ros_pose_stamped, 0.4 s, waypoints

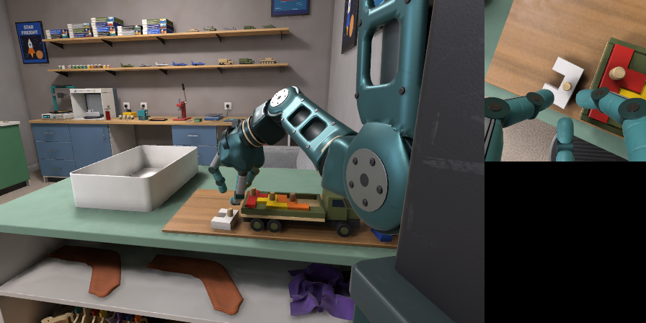R 423 93 101, 41 11 -90, -44 -84 -31, 28, tips 0 -22 153, 19 11 152, -19 11 152. Base. Camera -162 183 329, 95 -18 -26, -19 -98 -1
pose: {position: {x: 0.4235, y: 0.0927, z: 0.1008}, orientation: {x: -0.941, y: 0.258, z: -0.189, w: 0.110}}
gripper: {position: 0.0280}
thumb: {thumb_x: 0.0000, thumb_y: -0.0225, thumb_z: 0.1528}
index: {index_x: 0.0191, index_y: 0.0110, index_z: 0.1521}
middle: {middle_x: -0.0194, middle_y: 0.0112, middle_z: 0.1524}
base: {forward: 0.0000, left: 0.0000, turn_left: 0.000}

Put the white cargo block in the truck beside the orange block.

pose: {position: {x: 0.4336, y: 0.0952, z: 0.0945}, orientation: {x: -0.956, y: 0.258, z: -0.137, w: 0.015}}
gripper: {position: 0.0278}
index: {index_x: 0.0190, index_y: 0.0114, index_z: 0.1521}
middle: {middle_x: -0.0188, middle_y: 0.0111, middle_z: 0.1523}
